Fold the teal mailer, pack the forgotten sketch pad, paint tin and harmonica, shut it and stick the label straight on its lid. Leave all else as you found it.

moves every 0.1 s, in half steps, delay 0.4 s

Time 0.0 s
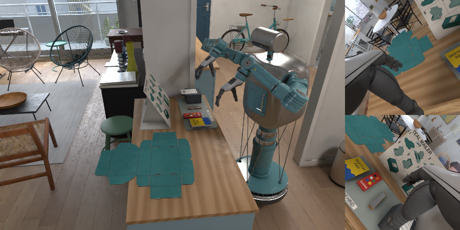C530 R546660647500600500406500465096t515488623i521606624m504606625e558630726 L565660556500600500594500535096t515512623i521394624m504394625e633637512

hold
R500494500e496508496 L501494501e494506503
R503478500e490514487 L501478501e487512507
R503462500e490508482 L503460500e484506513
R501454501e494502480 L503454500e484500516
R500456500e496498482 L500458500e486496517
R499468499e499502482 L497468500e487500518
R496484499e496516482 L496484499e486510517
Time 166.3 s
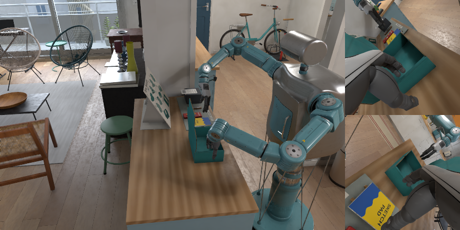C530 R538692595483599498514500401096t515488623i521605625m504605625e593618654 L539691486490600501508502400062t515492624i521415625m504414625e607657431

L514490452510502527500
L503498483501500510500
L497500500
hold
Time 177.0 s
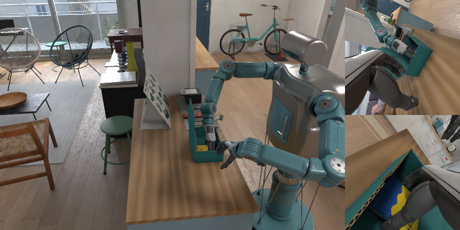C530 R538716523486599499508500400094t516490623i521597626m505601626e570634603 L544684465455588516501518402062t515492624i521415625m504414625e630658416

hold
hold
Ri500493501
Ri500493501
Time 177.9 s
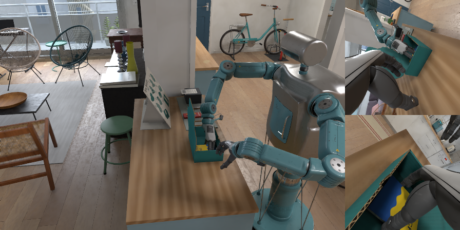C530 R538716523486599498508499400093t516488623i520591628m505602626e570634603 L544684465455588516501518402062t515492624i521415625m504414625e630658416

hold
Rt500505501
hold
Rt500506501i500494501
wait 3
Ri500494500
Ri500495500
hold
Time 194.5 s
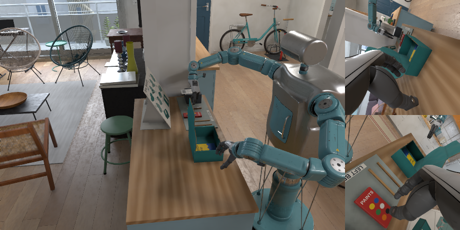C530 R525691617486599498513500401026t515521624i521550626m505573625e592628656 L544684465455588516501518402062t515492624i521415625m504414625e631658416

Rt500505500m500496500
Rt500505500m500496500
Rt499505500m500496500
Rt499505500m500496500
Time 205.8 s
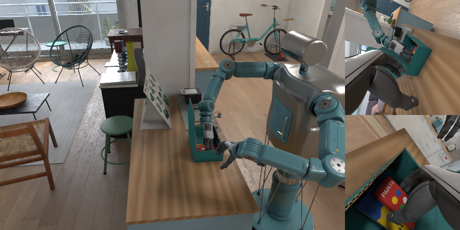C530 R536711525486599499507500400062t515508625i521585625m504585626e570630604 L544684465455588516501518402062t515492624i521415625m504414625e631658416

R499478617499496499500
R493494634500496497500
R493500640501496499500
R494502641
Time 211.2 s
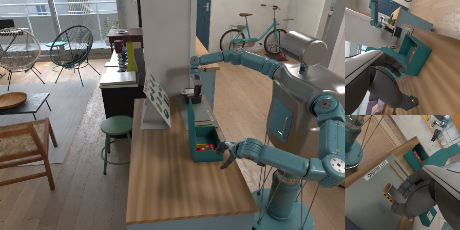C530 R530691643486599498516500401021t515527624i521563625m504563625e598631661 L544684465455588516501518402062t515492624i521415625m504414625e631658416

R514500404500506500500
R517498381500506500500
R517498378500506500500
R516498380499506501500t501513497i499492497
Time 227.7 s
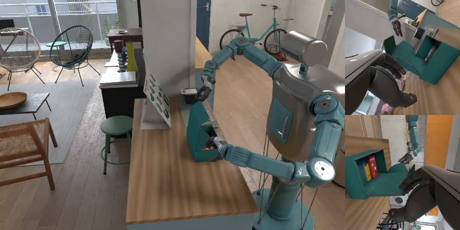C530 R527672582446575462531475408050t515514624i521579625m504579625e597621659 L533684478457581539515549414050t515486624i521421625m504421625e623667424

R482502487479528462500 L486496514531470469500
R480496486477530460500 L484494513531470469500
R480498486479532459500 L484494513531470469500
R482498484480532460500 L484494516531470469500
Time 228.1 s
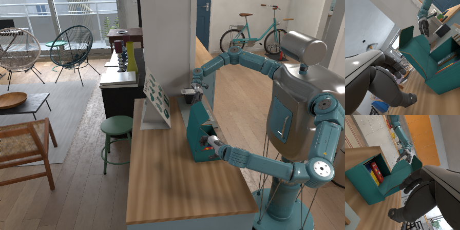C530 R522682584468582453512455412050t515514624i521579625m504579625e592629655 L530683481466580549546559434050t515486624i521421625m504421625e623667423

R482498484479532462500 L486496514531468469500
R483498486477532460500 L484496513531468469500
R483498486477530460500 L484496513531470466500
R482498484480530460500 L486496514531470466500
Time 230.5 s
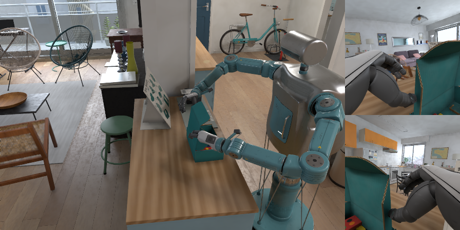C530 R514679562496561421418452468050t515514624i521579625m504579625e587640650 L523679500473561575587548492050t515486624i521421625m504421625e617662425

R527506496494490537500 L525506514494510537500t501498500
R533510501494492542500 L533510510492508542500
R533510504494494545500t502501500 L534512508492508545500
R535514504493494547500e525552511 L534514508494506545500t502499501
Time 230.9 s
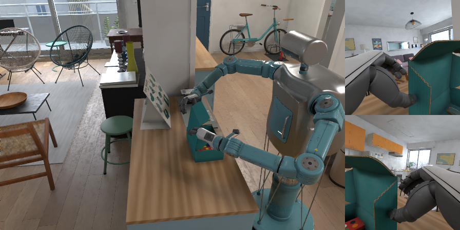C530 R515679558495560420426444463051t514513625i521579625m504579625e587644649 L523679504472560575581556485051t514487624i521421625m504421625e618670428

R537518506493496547500 L537520508494502545500t502500501
R535522504492498545500 L537524508493502547500
R534526503492500545500 L535528507493500547500t502500500
R531532503493500544500 L533532507494500545500t502500500
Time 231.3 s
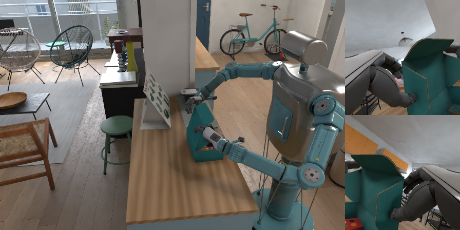C530 R522681558481553418450423461050t514515625i521579625m504579625e592656653 L529680506459553574559577477049t514485624i521421625m504421625e627688437

R528536503494500545500 L530534507494500545500e533542569
R527538501493500547500i501499500 L527536507493500547500t502501500
R524538501492500545500t501500499 L525540506493500547500
R517530500494500534500 L517530506496502533500i501501500
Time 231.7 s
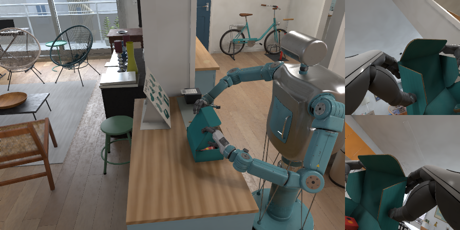C530 R529685559466540415479409465050t515514625i521580625m504579625e598667653 L536685507443540572530591472049t515485625i521420625m504421625e637702452

L507514504499502516500
R501504499
hold
Ri500498500
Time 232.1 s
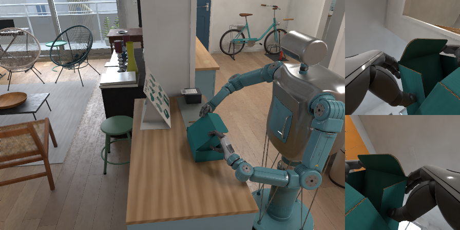C530 R534692560455522413511405470050t515514624i522580625m504579625e600675649 L541692507432522570498595468050t515486625i521420625m504421625e641708463

R496492513
R489478537t502501501
R489444531503504486500i499499500
R499406501507512465500t500500501i499501500 Lt502501499i500501500
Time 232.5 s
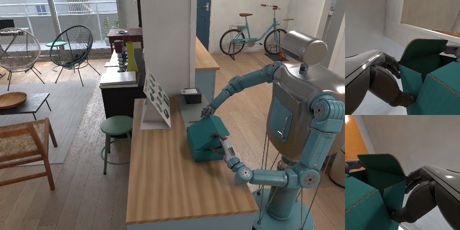C530 R534693560455521413514406470051t515514624i522580625m504579625e600676649 L542692507432520570494595468050t515486625i521420625m504421625e641708464

R511396472510520451500t499500500i500501500
R520418455511522446500
R523448449511518449500 Lt501501500
R524474451510512456500
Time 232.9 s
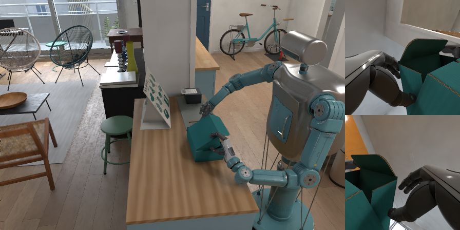C530 R532684565454526415506405468049t516515625i521578625m504579625e603668657 L542692508432520570495595468050t515485625i521420625m504421625e641708464

R521488456508510463500
R518492459508514463500e507596419 Lt501501501
R518490451510518456500 Li499502501
R520490441511522449500
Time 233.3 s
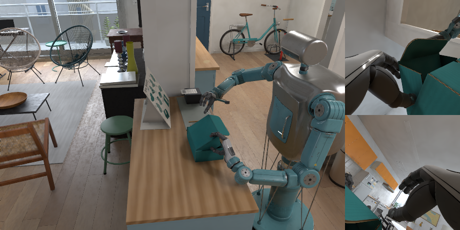C530 R536669555457549424466414463050t516515624i521579625m504579625e607674657 L542692508432520570495595468050t515486624i521420625m504421625e641708464

R521496439513522445500
R521506442513520445500
R520518446513520445500 Li501502499
R517528449514520443500
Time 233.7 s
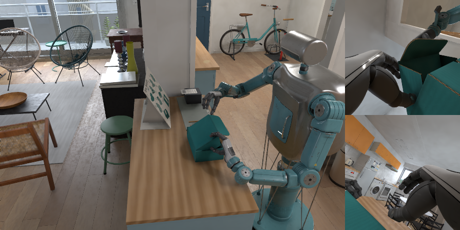C530 R542668545468566432437431463050t516515624i521579625m504579625e604690637 L542692508432520570495594468050t515486624i521420626m504421625e641708464

R516536453514520443500
R514534463513518453500e469476443
R507518482508510475500e480482477 L500502500500500500500
hold
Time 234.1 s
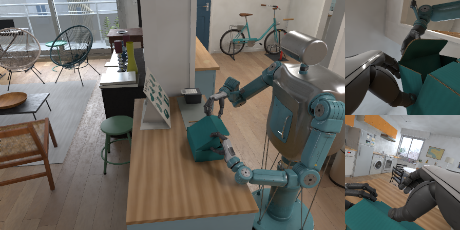C530 R547670533489580442411466471050t516515624i521579625m504579625e593689616 L542692508432520570495595468050t515486624i521421626m504421625e641708464

hold
hold
R500514500
R500528503
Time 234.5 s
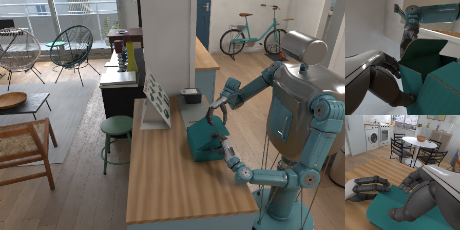C530 R550676527506585448402494479050t516515624i521579625m504579625e589686608 L542692508432520570495594468049t515485624i521421625m504421625e641708464

R500532503499500499500 Lt500502500
R501528501 L499500499
R500518500 L493492479
L484484459497500497500
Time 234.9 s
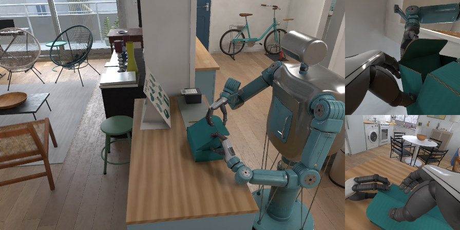C530 R550679527506585448402494479050t516515624i521579625m504579625e590687609 L542692508432520570495594468049t515485624i521421625m504421625e641708464

L469488466490502482500i500499500
Rt499500500 L456500484482502465500t500499500
L451504493475500458500e458452426
L451504496473500456500e448440428
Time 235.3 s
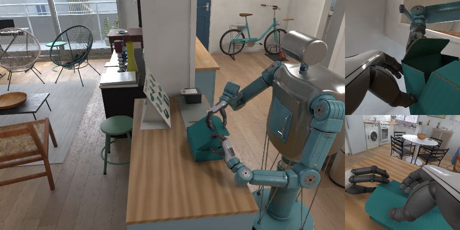C530 R550682527507585447402494479050t516514624i521579625m504580625e592689611 L540691503432522570496594467050t515487624i521422625m504421625e639706461

L451506496476500456500e439434439
Rm500499501 L451508496477500458500
Rt499500500 L455512497476500459500
L460516500477500460500
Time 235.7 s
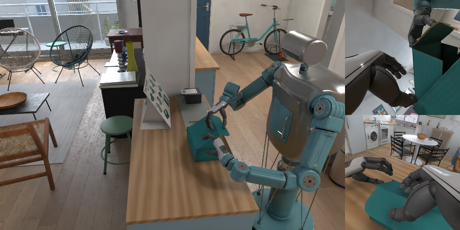C530 R550682527507585447402494479050t516514624i521579625m504580625e592689611 L531692501444551565521585452050t515486624i521421625m504421625e630697447

L463528506477500458500
L467542513475502455500
L476552518476502456500
Rm501500500 L486554520477500463500
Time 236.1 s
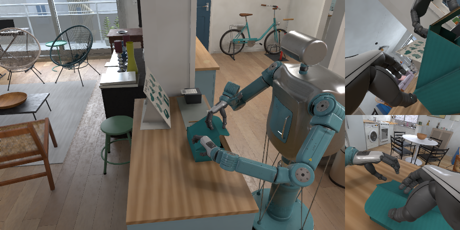C530 R550682527507585447402494479050t515514624i521579625m504579626e592690611 L521696500464576554545565438050t515486624i521421625m504421625e616683441

L499538516486500477500
R500502500500500503500 L511518511
R500508500497500520500 L517510508
R500516500496500538500m499499499 L516508507
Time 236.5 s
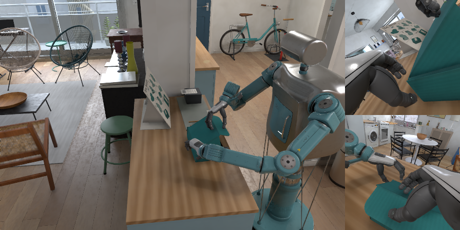C530 R550682527507585447402494479050t515514624i521579625m504579626e592690611 L517707503491592539560536429050t515486624i521421625m504421625e602674448

R500522500494500545500t500501500m499500500 L508504506
R496524499493500544500
R486524497494498531500
R479524496497498517500
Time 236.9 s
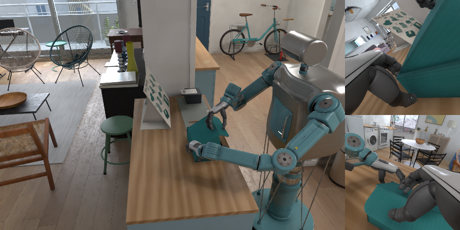C530 R549684527495584446404480479050t515514624i521579625m505579625e596693614 L520710505495593537561532428050t515486624i521421625m504421625e603675448

R472522497500500503500
R470518496500502494500t499503500
R477510497
Rt498505499
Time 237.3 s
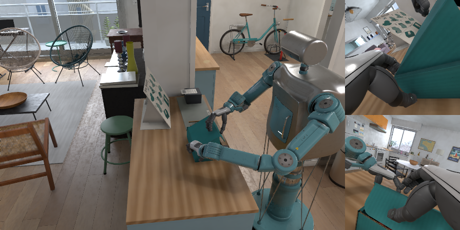C530 R546688527477579443411459479052t516513625i521579625m504580626e603697618 L520710505494593537561533428050t515486624i521420625m504421625e603675448

Rt497505499
Rt497506499 Li501502500
Rt497506500
R497508500500500506500t497506500
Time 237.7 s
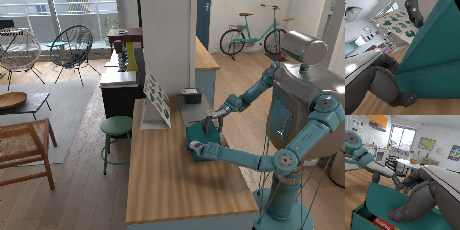C530 R543691526479580443410461479053t517512624i521579625m504580626e602697617 L520710505494593537562533428051t515486624i521420625m504421625e603675448

R497514500499502510500t497507500
R503516500
R507516501t497506500
R508514503500500497500 Li501503500
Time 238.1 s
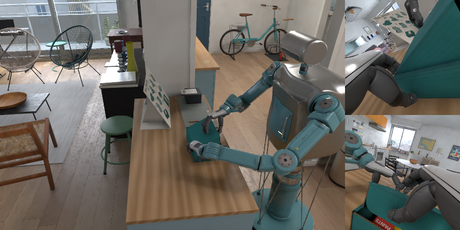C530 R543691526478579443411460479051t516513624i521579625m504580626e603697618 L520710505494593537562533428051t515486624i521420625m504421625e603675448

R508514503503500489500
R504508501510502476500t498504500m500497499
R501502499518504465500t498504500m500494499e451470473
R500500497521504459500m499492499
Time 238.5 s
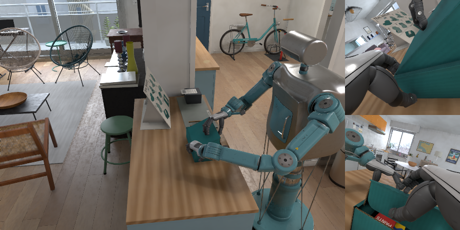C530 R544694526476578443411458480050t515515624i521579625m504582626e606699618 L520710505494593537562533428050t515486624i521420625m504421625e603675448

R501500499520502458500t501506499i500498500m499498499
R506504500520502463500t502508499i500496500m499497500
R510510501517500472500i500495500
R511516500514500475500t502508499i500495499m499494499e476478487
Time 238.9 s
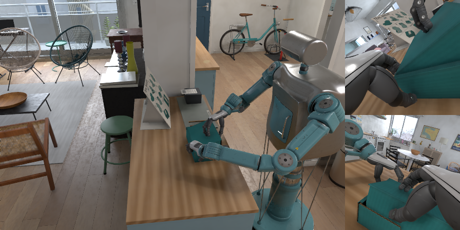C530 R546694526492587452404480479052t513514625i521579625m505585626e598694614 L520710505494593537562533428050t515486624i521421625m504421625e603675448

R511518500513500476500t501506499m499493499e473472499
R511518500511500480500t501492500i500506500m500494500e479476496 L500500500i500499500
R511518500510500482500i500507501m500494501e483480494
R508512500507500487500t500492501e489486497 Li499498500
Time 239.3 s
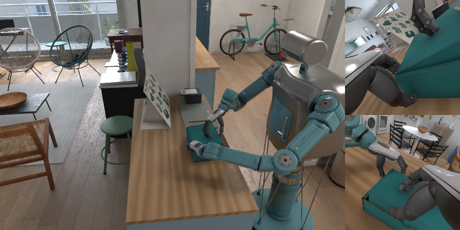C530 R548695527511592462402503479042t515522624i521574625m504585625e591689608 L520711506495593537561533428049t515486624i522422625m504421625e603675448

Rm499497501
hold
hold
R500490500t500506500i500495500m500495500 L490488484t500495500i500505500m500505500
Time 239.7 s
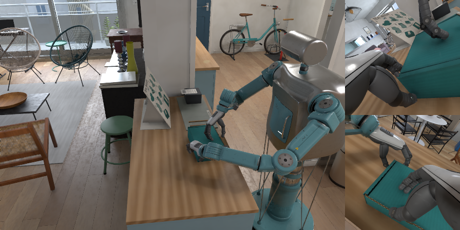C530 R550698527522592469404516479049t515515624i521579625m505578625e587684608 L520711505494593537561533428050t515486624i521421625m504421625e604675448

R500476500m500495500e484480501 L483470466t500489500i500511500m500510500
R499464499t500505500i500495500m500494500e475468506 L492444446t500488500i500512500m500512500
R497464508501498499500t500504500i500495500m500496500e477468508 L509426432497500500500t500489500i500512500m500512500
R487470549513494496500t500504500i500495500m500497500 L525420438493504501500t500491500i500505500m500505500
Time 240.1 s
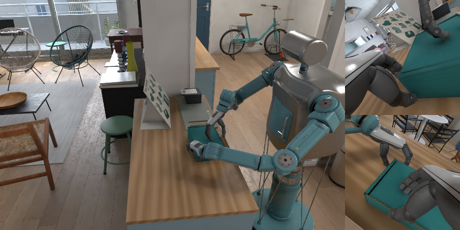C530 R551697527523592469404517479047t515515624i521578626m504576626e587684608 L520710504495593537561533428048t515485625i521422625m504422625e603674448

R475476596524492493500t500504500 L545424458487512504500t500496500i500505500m500505500
R467480620530490490500t500507499i500496499m500497499 L569434487476520507500t500501500i500501500m500501500
R467480623531488489500t500502500i500499500m500500499e482434572 L591442509466526511500t500493498i500507498m500504499e531460446
R467478620531488489500m500501500e483414582 L602448517462528513500t500498500i500501500m500501500
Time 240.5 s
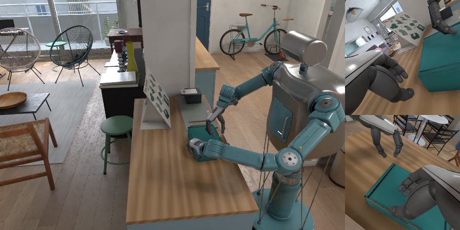C530 R549690531525593473404519478034t515521625i521571626m504570625e582677611 L521695491494593535560531427020t516471625i521436626m504436625e605668440

R466478622530490490500e491412576 L599452517463528511500t500494498i500504499m500502499
R466482622530490490500e500424562 L562472511477518506500t501489497i500507498m500504499
R466486622530488490500e506436551 L523492506t499502501i500499501m500500501
R467492620531488489500e508446542 Lt499505502
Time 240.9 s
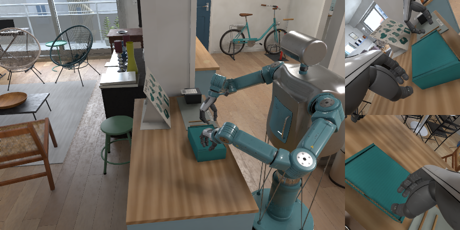C530 R543686559533594497408531476029t515525624i521569625m504569625e579663626 L539682490490598514544517412012t516466624i521440625m504439625e611659428

R469496622533490490500e511452537 L499500501i500495501m500498501
R469502622531490492500e510464530
R467504623531488492500
R467506623531488489500
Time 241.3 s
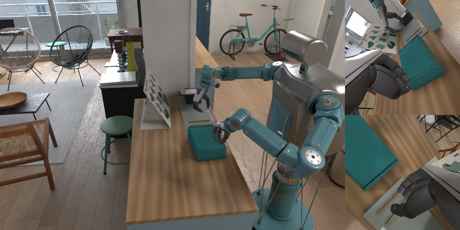C530 R536683586540590520413544477029t515525624i521569625m504570625e580649638 L547679491488599505537509408010t515465624i521441625m504439625e613656426

R469506622531488492500
R469506622531488492500
R469506622531488492500
R469506622533488490500
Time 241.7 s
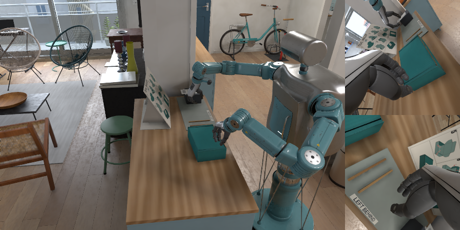C530 R529683614544579543419555482029t515525624i521569625m504570625e582643643 L547679491489599505537509408013t515467625i521439625m504439626e613657426

R470506615530488490500e499488499
R480504571518492496500
hold
hold
